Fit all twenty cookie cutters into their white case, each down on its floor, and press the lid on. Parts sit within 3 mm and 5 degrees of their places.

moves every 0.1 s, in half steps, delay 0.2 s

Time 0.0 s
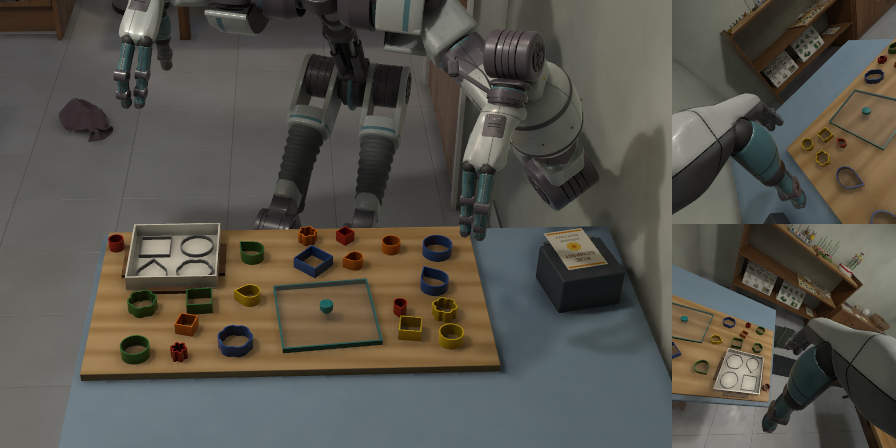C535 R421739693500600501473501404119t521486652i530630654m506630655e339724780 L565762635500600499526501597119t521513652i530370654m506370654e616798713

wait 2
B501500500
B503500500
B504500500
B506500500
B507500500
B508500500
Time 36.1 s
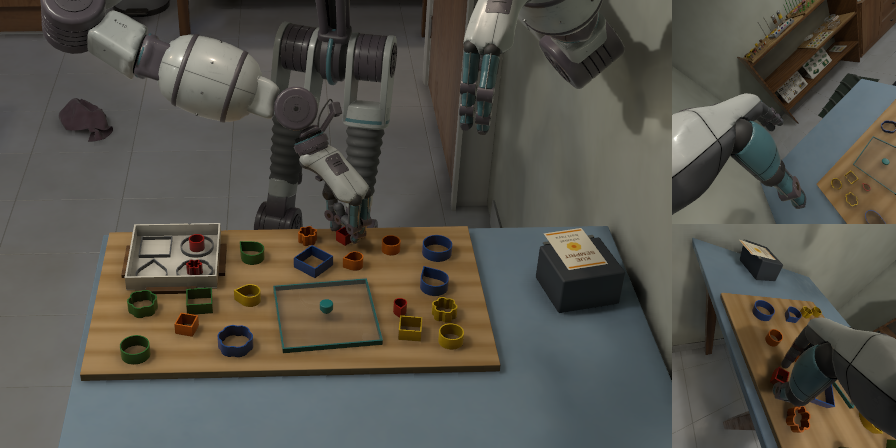C535 R509813685499600501568501427014t521534653i523583655m508554593e384720724 L558698610499600499526501597119t521513652i530370654m506370654e613723701

Rt500504500
Rt500501499
Rt501504498i501495498m500500497
Rm501499496
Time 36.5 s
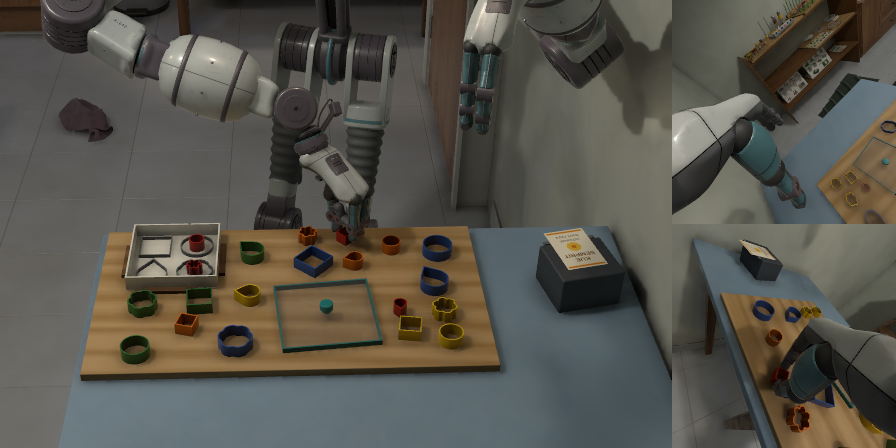C535 R509813685499600501568501427010t521536654i524579655m508554593e384720724 L558698611499600499526501597119t521513652i530370654m506370654e613723701

Rt500506499i500494499m501500496
Rm500500496
Rm500500496
Rt501506499m500500496
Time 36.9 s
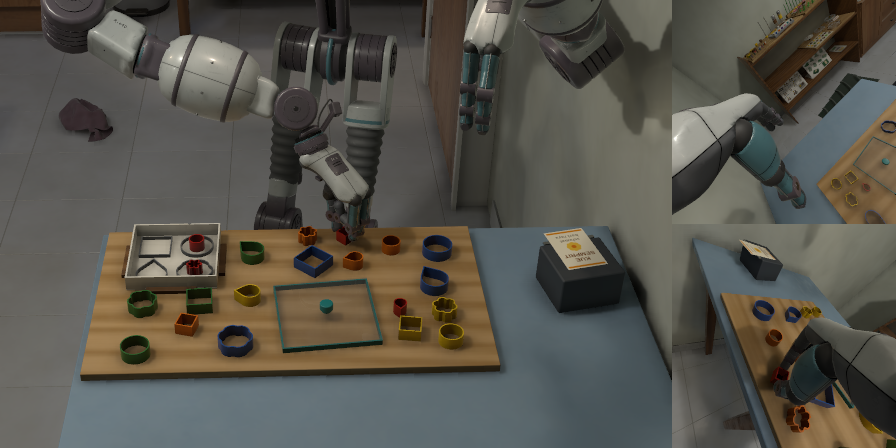C535 R509813685499600501568501427009t521536653i523578655m509554589e384720724 L558698610499600499526501597119t521513652i530370654m506370654e613723701

R500490500
R500472500m500500497
R496456499
R489452499500502500500i501494498m500501497
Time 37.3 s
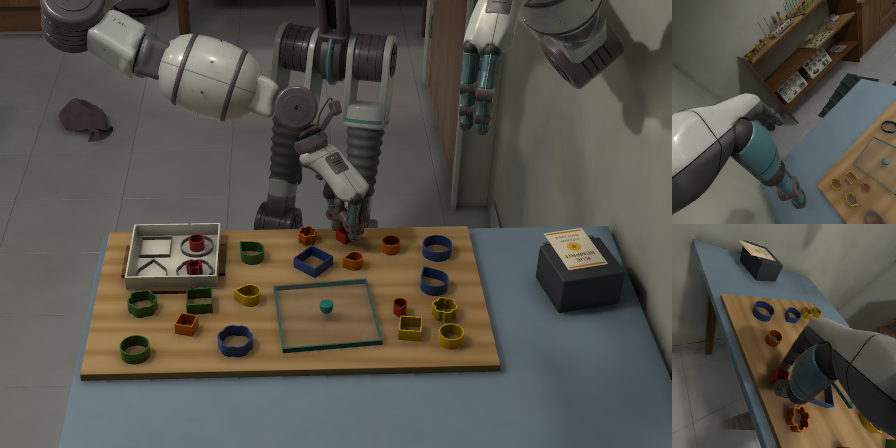C535 R509812685499600501568501427009t521537653i523578655m509554584e384720724 L558698610499600499526501597119t521513652i530370654m506370654e613723701

R474454498500508500500
R452456495500512500500
R425466491500518500500
R401482489500522500500
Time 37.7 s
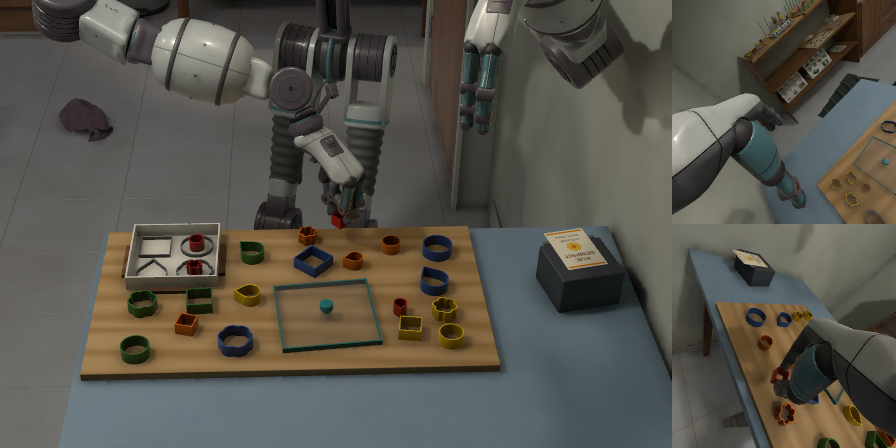C535 R506802684500600501565501424009t521536653i523578655m509555581e380714724 L558698610499600499526501597119t521513652i530370654m506370654e613723701

R389498491500526500500
R385500490500528500500e427488565
R384502488501528502500
R386500488501528502500
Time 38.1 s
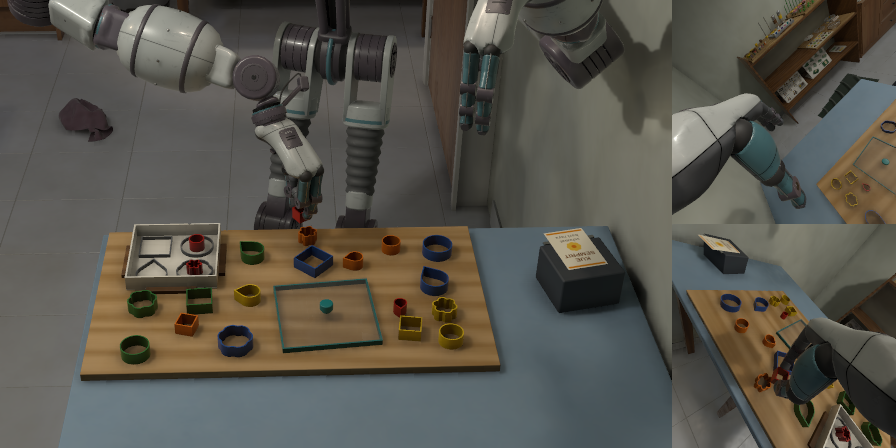C535 R485799682500600501552501415009t521536653i523578655m509555581e366711734 L558698610499600499526501597119t521513652i530370654m506370654e613723701

R387504490501528502500
R384502488500528500500
R384500486500528500500
R384500488500528500500e454482564
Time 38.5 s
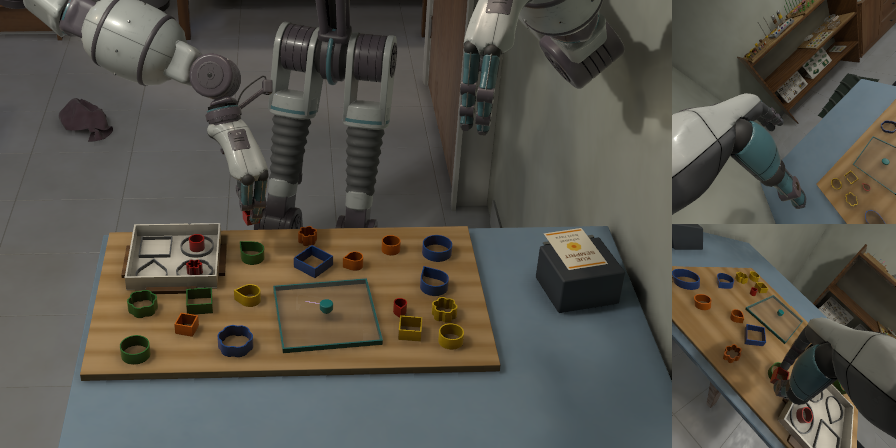C535 R461799680500600501534501406009t521536653i523578655m509555581e353709748 L558698610499600499526501597119t521513652i530370654m506370654e613723701

R387500490501528502500
R386500488501528502500
R395500489501526502500
R413500491500520500500
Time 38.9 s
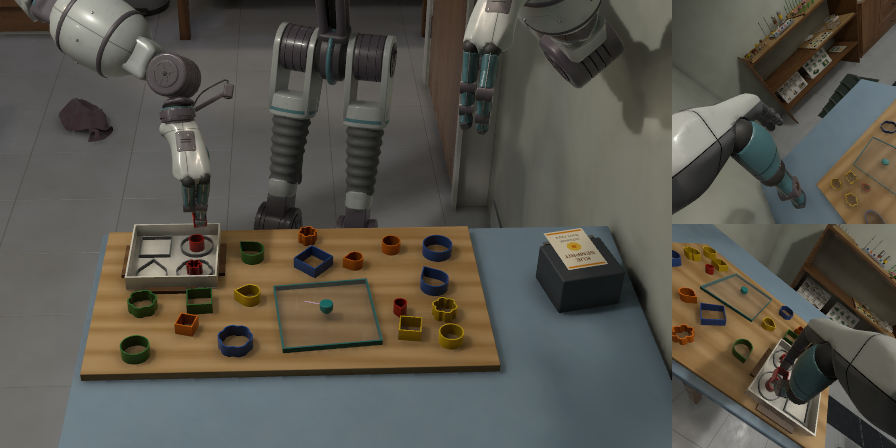C535 R437799678500600501514501401009t521536653i523578655m509555581e343706762 L558698611499600499526501597119t521513652i530370654m506370654e613723701

R437506494498514501500
R460518494499510503500
R478528499501506502500
R493530498
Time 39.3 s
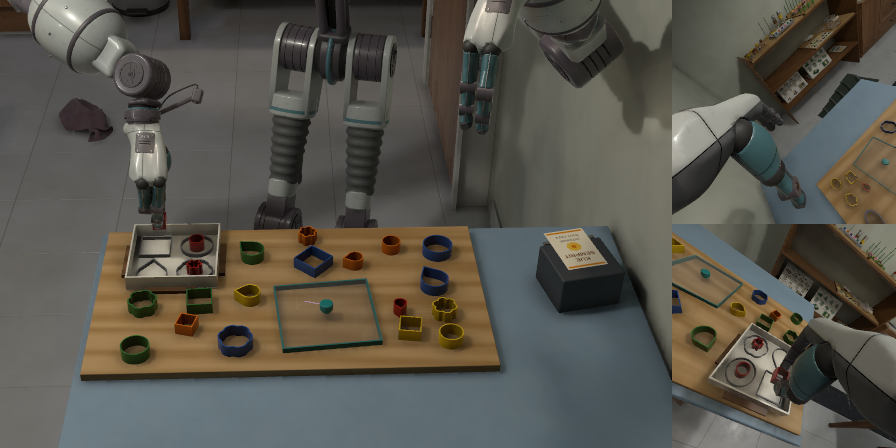C535 R421800676500600501501501400009t521536653i523578655m509555581e337704772 L558698611499600499526501597119t521513652i530370654m506370654e613723701

R497524499e503506495
hold
hold
hold
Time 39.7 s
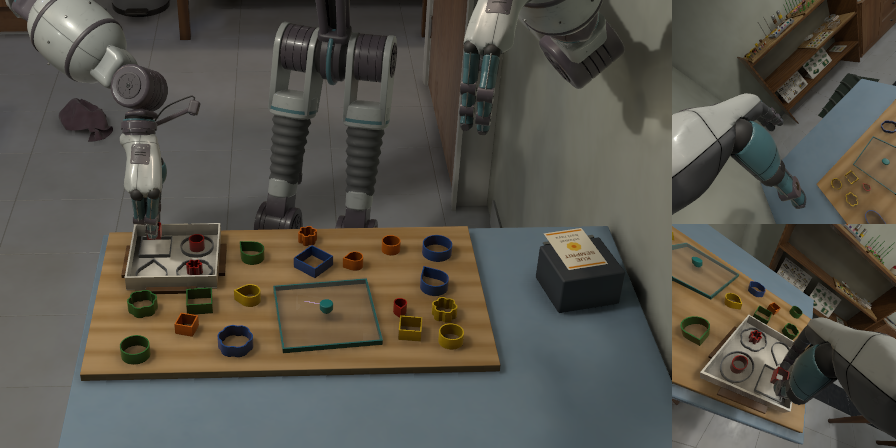C535 R419805676500600501499501400009t521536653i523578655m509555581e338707772 L558698610499600499526501597119t521513652i530370654m506370654e613723701

hold
R500502500
R499504498499500498500
R499504498
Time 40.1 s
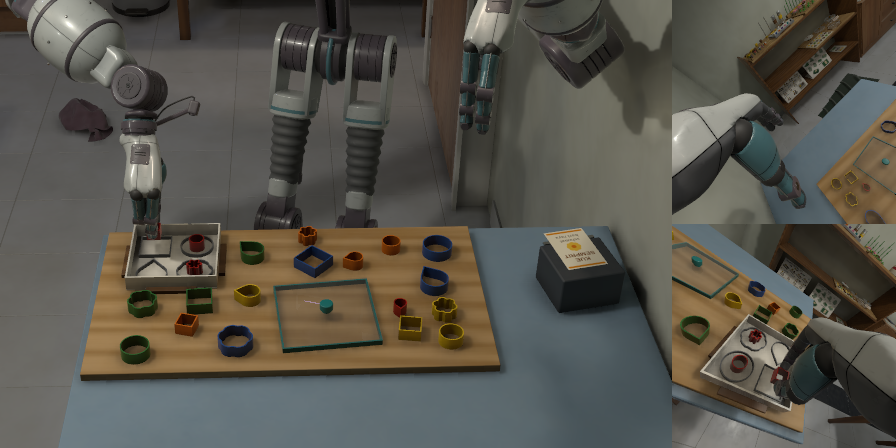C535 R419805676499600501499501400009t521536653i523578655m509555581e338706772 L558698611499600499526501597119t521513652i530370654m506370654e613723701

R500504500499500498500
R501504502
R500508500
R500510500
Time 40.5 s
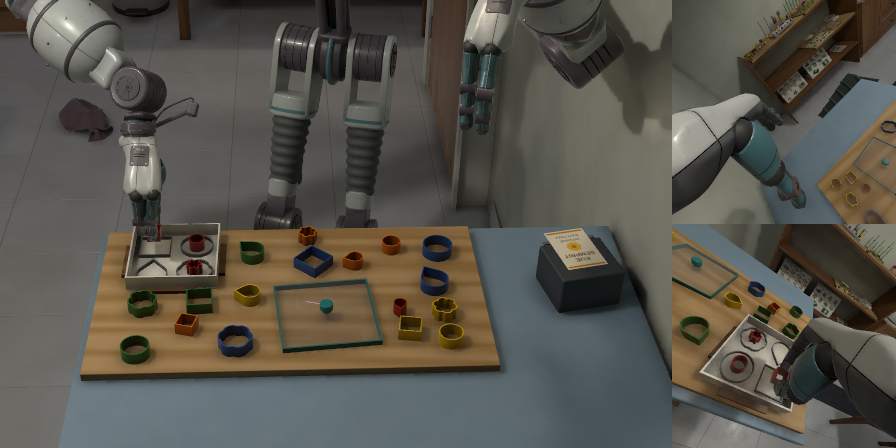C535 R419806676501600501499501400009t521536653i523578655m509555581e338707772 L558698610499600499526501597119t521513652i530370654m506370654e613723701

R502512499
R500512500
R500512500
R500510500
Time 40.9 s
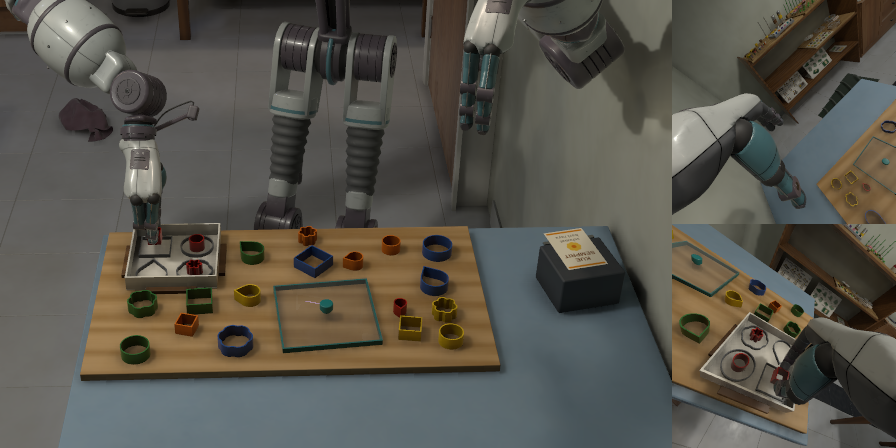C535 R419808676501600501499501400009t521536653i523578655m509555581e338708772 L558698610499600499526501597119t521513652i530370654m506370654e613723701

R500510500
R500510500
R498512501
R500508500
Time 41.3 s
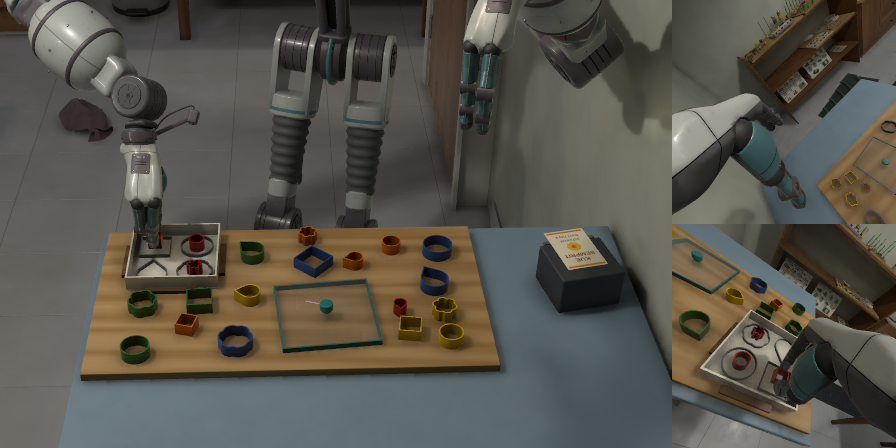C535 R419810676501600501499501400009t521536653i523578655m509555581e338709772 L558698611499600499526501597119t521513652i530370654m506370654e613723701

R500504500
hold
hold
Rt501503499i500497499
Rt501500500i500499500
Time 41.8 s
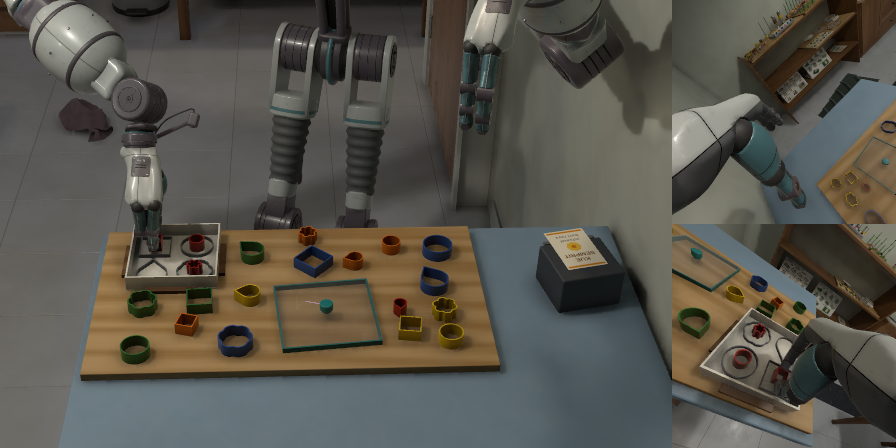C535 R419812676501600501499501400009t521536653i523578655m509555581e339710772 L558698611499600499526501597119t521513652i530370654m506370654e613723701

Rt500499500i500501500
hold
Rt500499500i500501500
Rt500499500i500501500
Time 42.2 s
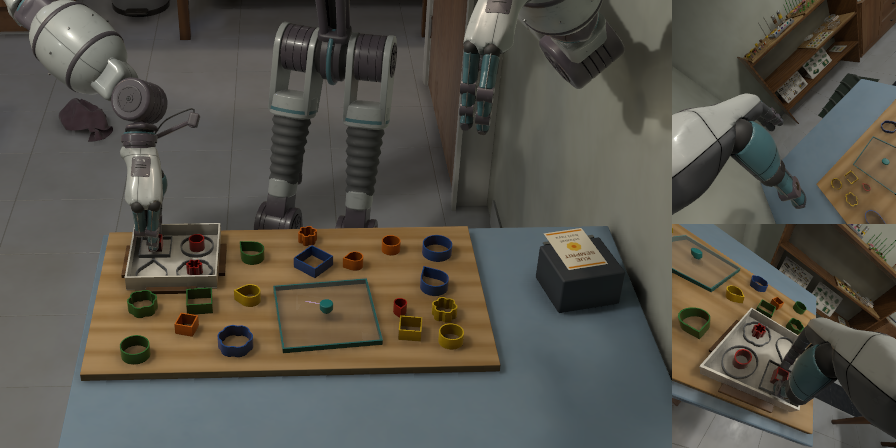C535 R419812676501600501499501400011t522535653i523579655m509555581e339710772 L558698610499600499526501597119t521513652i530370654m506370654e613723701

Rt500497500i500503500
hold
Ri500503500m500499504
Rt499500500i499502500m500500507
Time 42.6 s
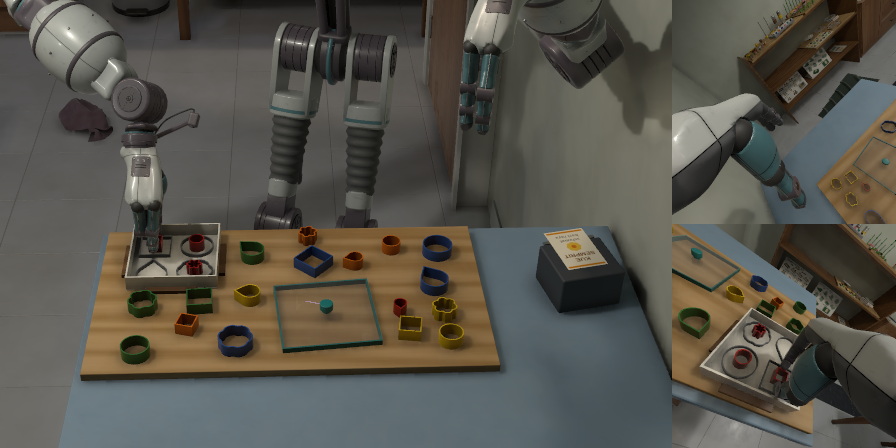C535 R419812676501600501499501400014t521533653i523581655m509555581e339710772 L558698611499600499526501597119t521513652i530370654m506370654e613723701

Rt500501500m500500508
Rm500500507
hold
Rm499500503
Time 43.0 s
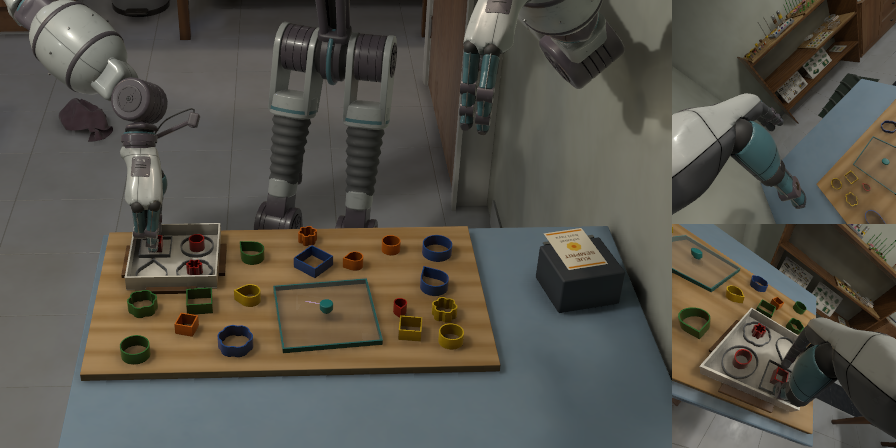C535 R419812676501600501499501400016t521533653i523584655m509554589e339710772 L558698611499600499526501597119t521513652i530370654m506370654e613723701

Rt500499500
R500490500t500497500i500503500
R500472500
R502456499500498500500
R509452497
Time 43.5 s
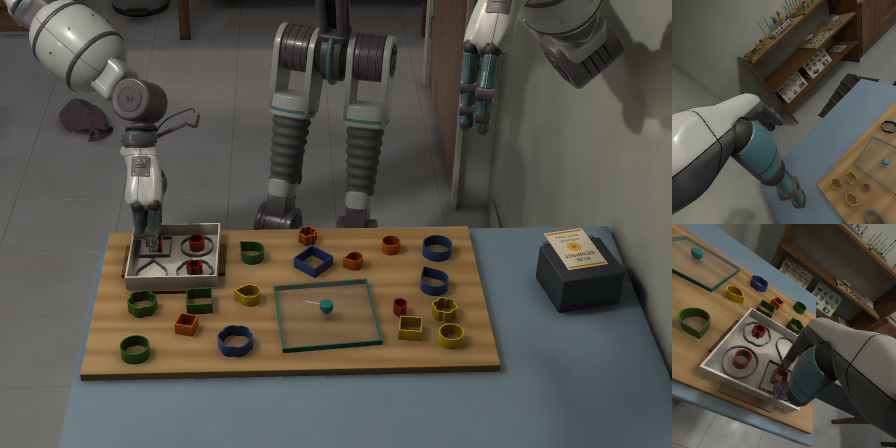C535 R419811676501600501499501400017t521532653i523584655m508554592e339710772 L558698610499600499526501597119t521513652i530370654m506370654e613723701

R525456492500494500500
R545464483500490500500e511482465
R567474473500486500500e526488445
R590488466502482499500
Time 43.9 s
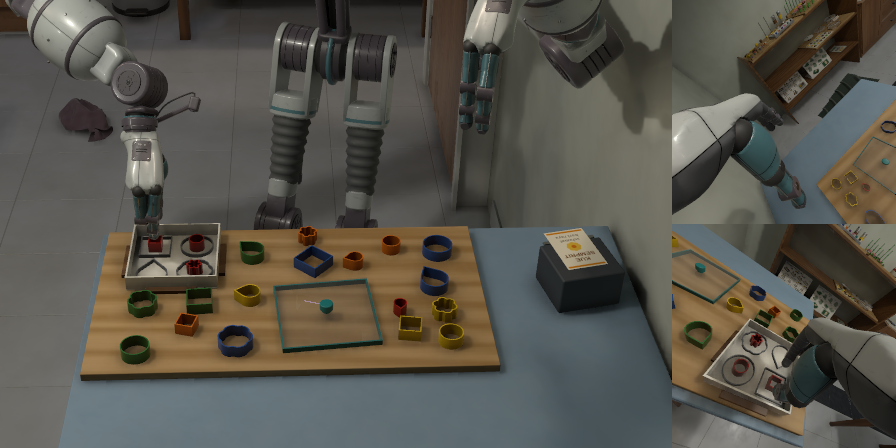C535 R421802675501600501501501400020t521530653i523586655m508554593e338706772 L558698611499600499526501597119t521513652i530370654m506370654e613723701

R603498461500478500500
R605502460500476500500
R605500460500478500500
R603496461500478500500e559502419
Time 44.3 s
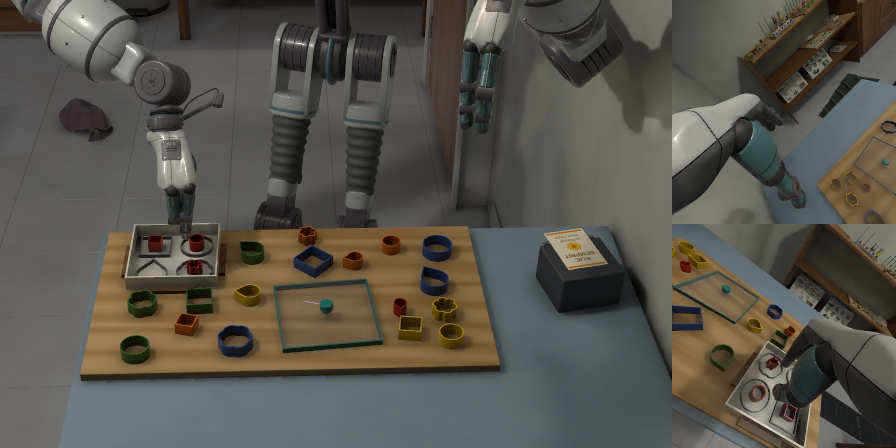C535 R438799669501600501514501401020t521530653i523586655m508554593e345705758 L558698611500600499526501597119t521513652i530370654m506370654e613723701

R605500462500478500500e564500421
R605500460498478501500e567500425
R604496459497478499500
R603500461499476498500
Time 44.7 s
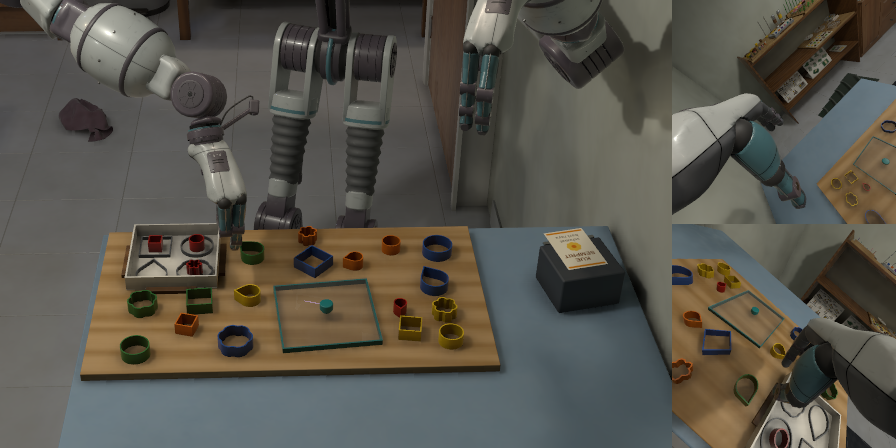C535 R459799661500600502530502404020t521530653i523586655m508554593e357706741 L558698611500600499526501597119t521513652i530370654m506370654e613723701

R603500461499478498500
R605498460498478501500
R605500460498478501500
R605498460499478498500
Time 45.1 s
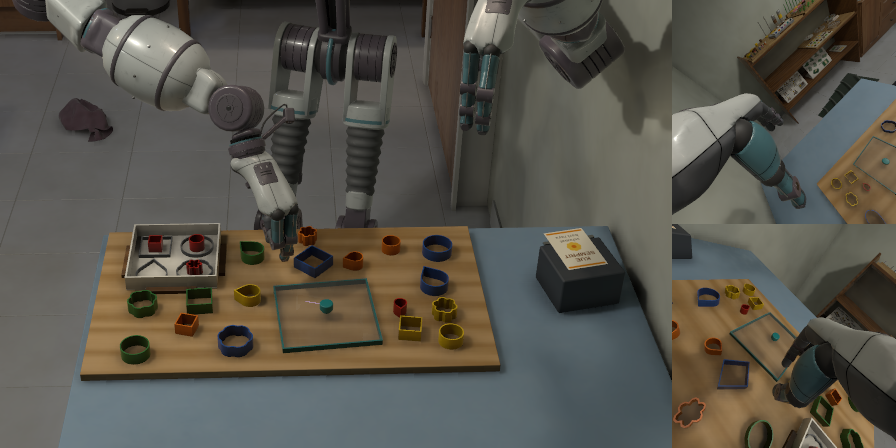C535 R481799652500600501545501411020t521530653i523586655m508554593e373706727 L558698610500600499526501597119t521513652i530370654m506370654e613723701

R603500461499478498500
R603500461500478500500
R603500461498478501500
R605498460497478499500
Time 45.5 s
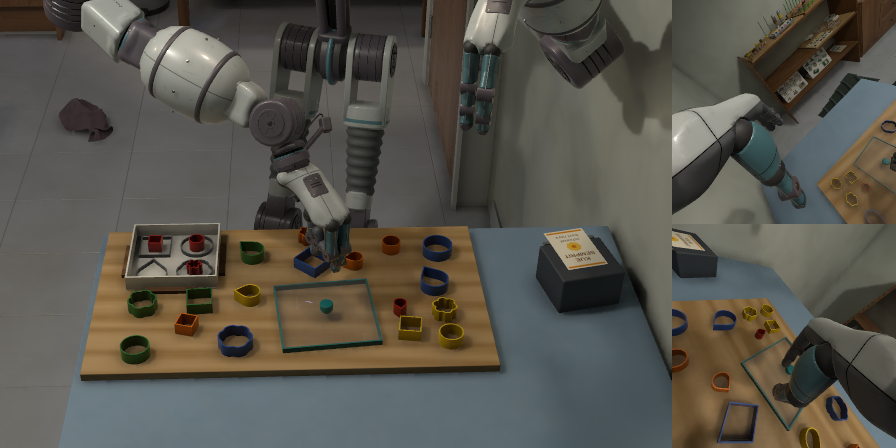C535 R503799644500600501558501419020t521530653i523586655m508554593e391705715 L558698610500600499526501597119t521513652i530370654m506370654e613723701

R596500466499480498500
R578498469500482500500
R556508477498488501500
R537526485497492499500
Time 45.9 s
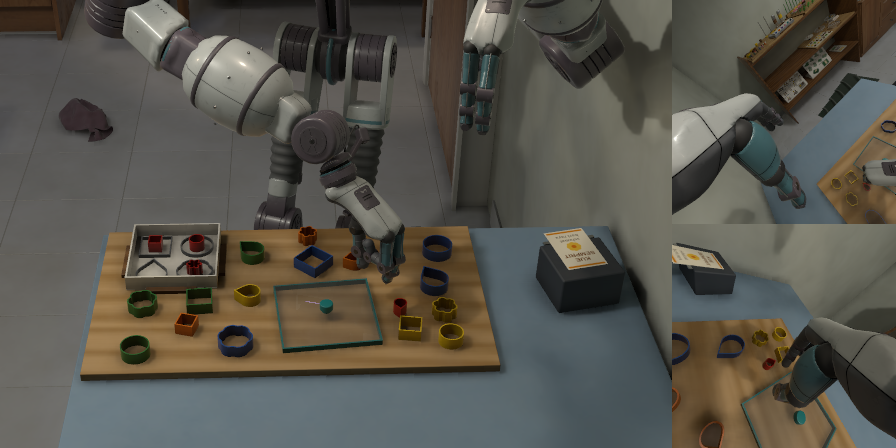C535 R524799636500600501570501429020t521530653i523586655m508554593e412704706 L558698610500600499526501597119t521513652i530370654m506370654e613723701

R521542493
R507544496499498498500
R502534499
R500518500
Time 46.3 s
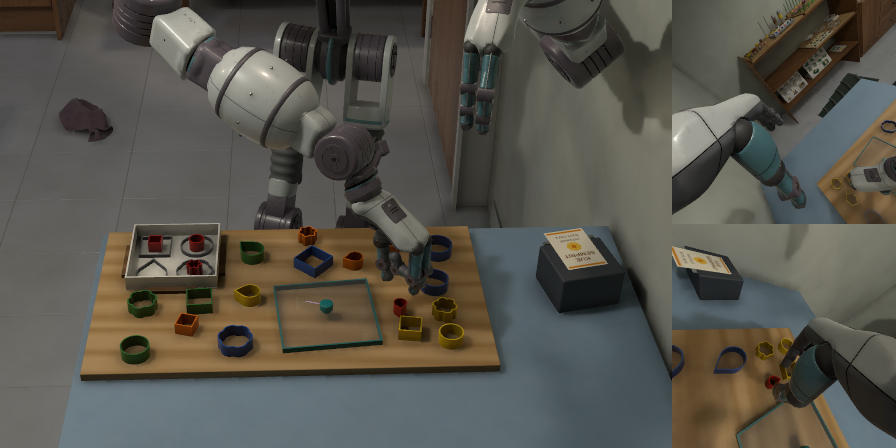C535 R533804632499600501575501434020t521530653i523586655m508554593e422707704 L558698611500600499526501597119t521513652i530370654m506370654e613723701

hold
hold
hold
R499512498
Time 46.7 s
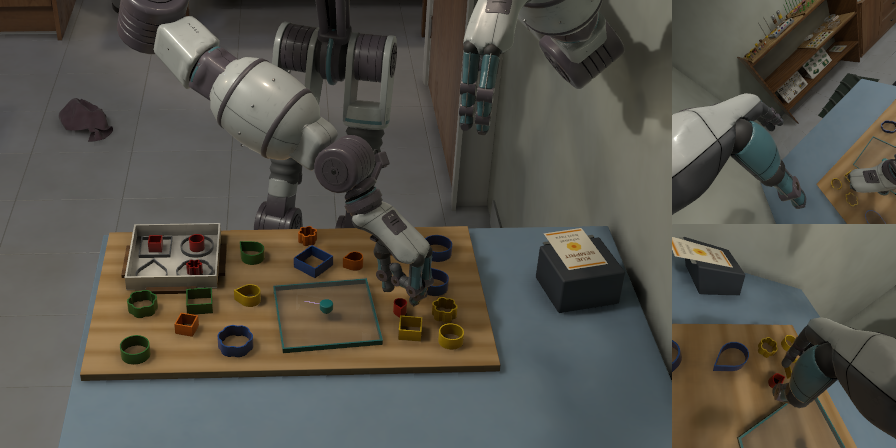C535 R533808632500600500575500434020t521530653i523586655m508554593e424710705 L558698610499600499526501597119t521513652i530370654m506370654e613723701

R497522497498500501500
R497528499
R499522498
R499512498
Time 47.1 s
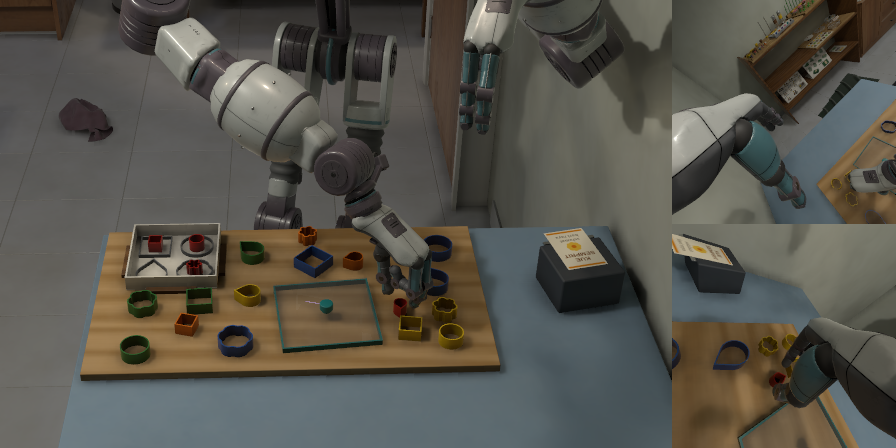C535 R533810632500600500575500434020t521530653i523586655m508554593e424712705 L558698611499600499526501597119t521513652i530370654m506370654e613723701

R500504500
hold
hold
Rt500502500i500498500
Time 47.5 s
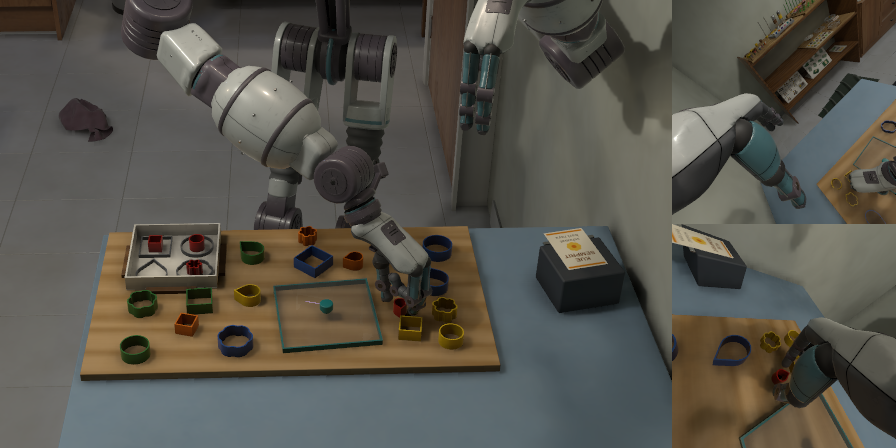C535 R533813631500600500575500434020t521530653i523586655m508554593e425713705 L558698611499600499526501597119t521513652i530370654m506370654e613723701

Rt500505500i500494500
Rt500505500
Rt500505500i500494500
Rt500504500i501494500
Rt500504500
Rt500499500i500498500
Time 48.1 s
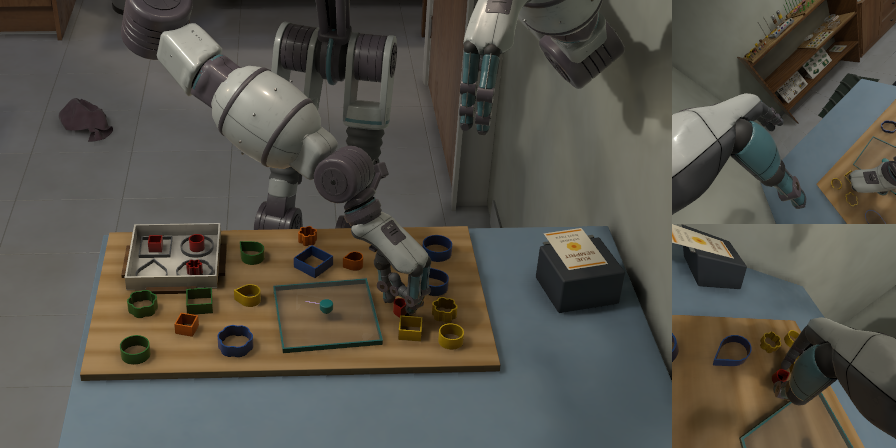C535 R533813632500600500575500434012t521535653i523580655m508554593e425713705 L558698610499600499526501597119t521513652i530370654m506370654e613723701

Rt500503499i500495499m500500499
Rt501505498i501494498m501499496
Rt501506498
Rt501507499i501494499m500500496
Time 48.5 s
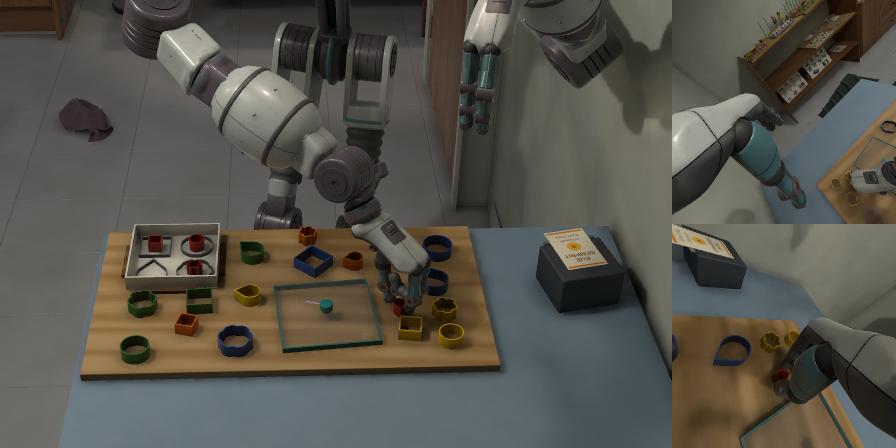C535 R533813632500600500575500434010t521536653i523577655m508554592e425713705 L558698611499600499526501597119t521513652i530370654m506370654e613723701

Ri501494499m500500496
Rm500500496
R500498500m500500496
R500482500
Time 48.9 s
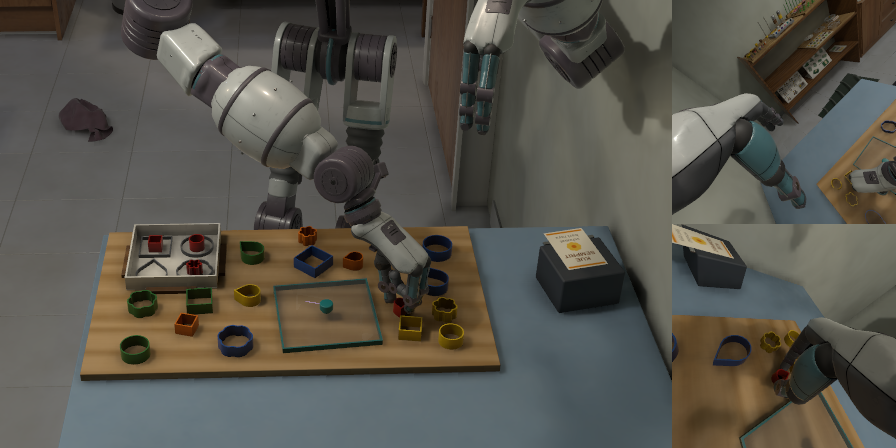C535 R533813632500600500575500434008t521537653i524577655m509554587e425713705 L558698611499600499526501597119t521513652i530370654m506370654e613723701

R500464500m500501497
R496452499500502500500
R489452504500508500500
R475454506502520499500
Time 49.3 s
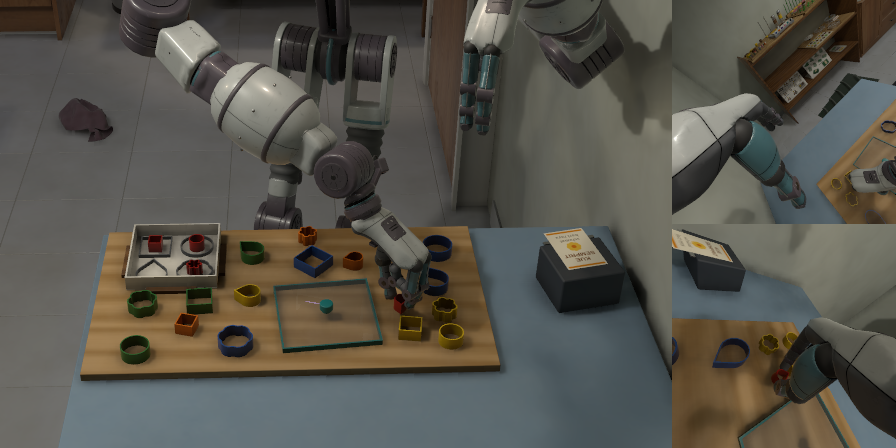C535 R533810631500600499575500434008t521537653i524577655m509554583e424711705 L558698610499600499526501597119t521513652i530370654m506370654e613723701

R461458509502532499500
R442474511503544501500
R433490514501552502500
R427498514500558500500
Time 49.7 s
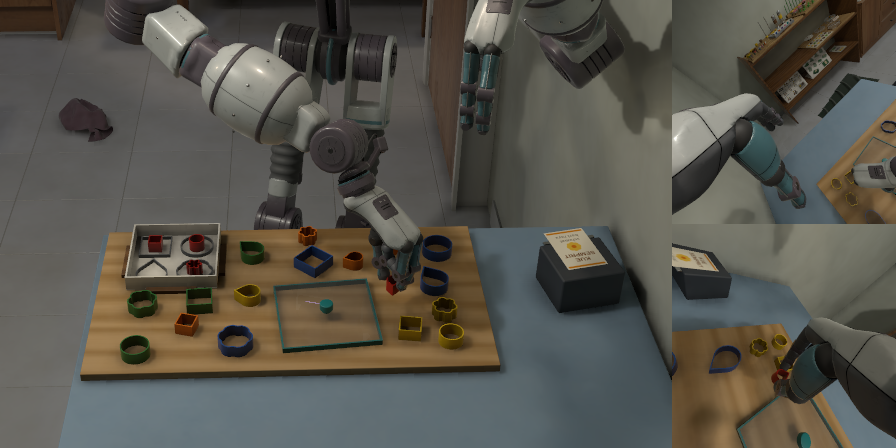C535 R528800632500600500566500425008t521537653i524577655m509555582e417706705 L558698610499600499526501597119t521513652i530370654m506370654e613723701

R425502517500560500500
R425502517501560502500
R425502515501560502500
R427502514501560502500
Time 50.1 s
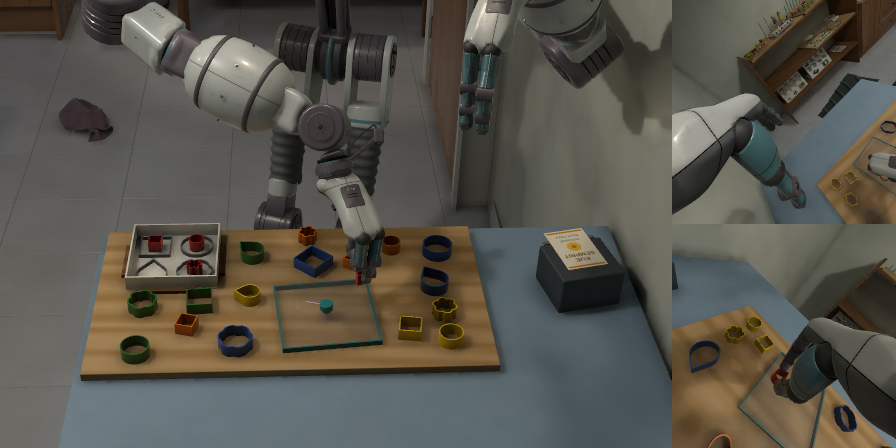C535 R513799636500600500532500405008t522537653i524577655m509555582e405709709 L558698611499600499526501597119t521513652i530370654m506370654e613723701

R425504517501560502500
R425502517503558503500
R425504517503558503500
R427502516503560503500
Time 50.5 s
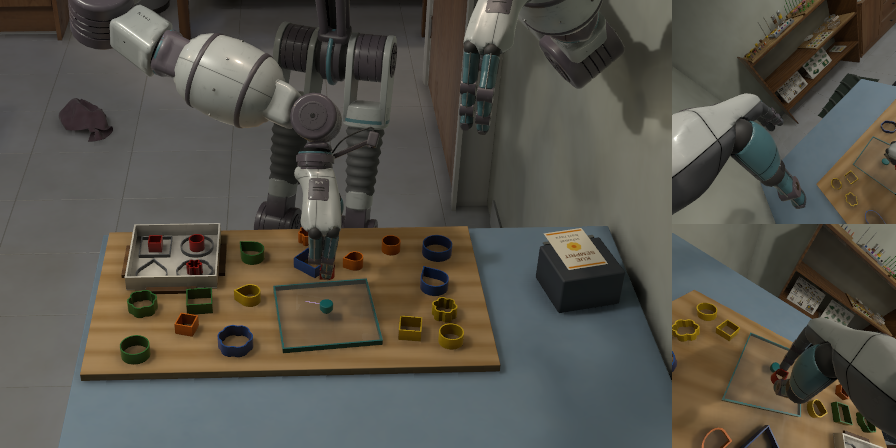C535 R498799639501600500489500401008t522537653i524577655m509555582e399713713 L558698611499600499526501597119t521513652i530370654m506370654e613723701

R425504517501560504500
R425502515501560504500
R425504517503560503500
R425504517503560503500e493500504
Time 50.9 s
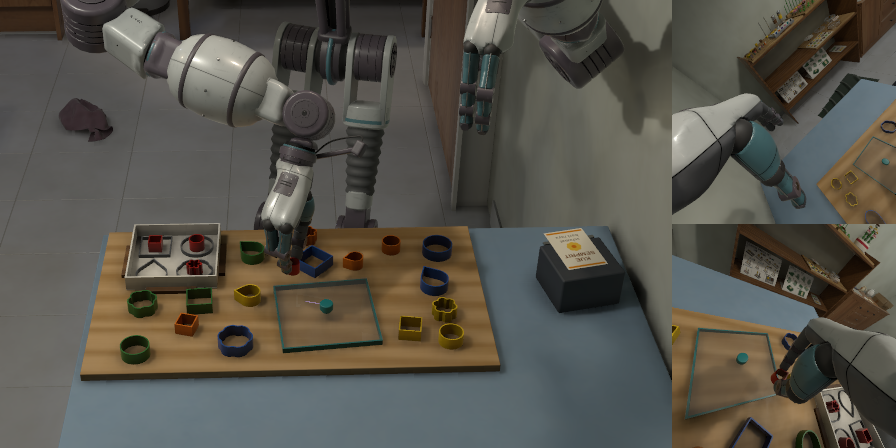C535 R482799642500600501450501414008t522537653i524577655m509555582e395716716 L558698611499600499526501597119t521513652i530370654m506370654e613723701

R425504517503558503500e492480496
R427500514503558503500e495462491
R425504517503560501500e492472494
R425502517503560501500e494466494
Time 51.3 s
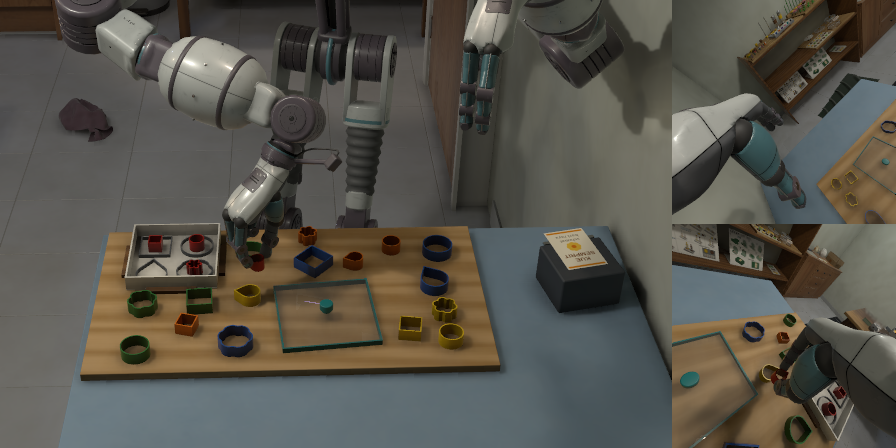C535 R467799645500600501419501442008t522537653i524577655m509555582e393716717 L558698611499600499526501597119t521513652i530370654m506370654e613723701

R426504519505560503500e494454489
R427500514503560503500e497436484
R425502515503560501500e496438489
R425502517503560501500e494450494
